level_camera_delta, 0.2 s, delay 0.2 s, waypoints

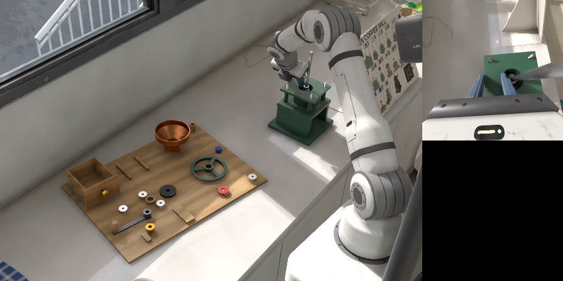R 306 1059 1615, 34 84 42, 78 0 -63, 37. Base. Camera 1233, 1 64 77, 100 -2 0

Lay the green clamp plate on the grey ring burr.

R500502504500499501463 B500500500
